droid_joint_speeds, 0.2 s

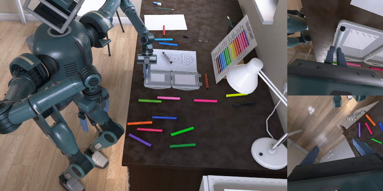R joints 114 52 -88 108 -69 105 -120, 400 -221 1064, -1 -1 -100, 0 100 -1, 110. L joints 76 112 -110 130 94 -42 -52, 249 368 784, 23 -37 -90, 86 51 1, 11. Torso joints 329. Base. Camera 972 -772 1937, -39 60 -70, 83 55 1

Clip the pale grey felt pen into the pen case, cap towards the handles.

[0.00, 0.00, 0.00, 0.00, 0.00, 0.00, 0.00, 0.00, 0.00, 0.00, -0.01, 0.00, 0.00, 0.01, 0.00, 0.75, 0.000, 0.000, 0.000, 0.00]
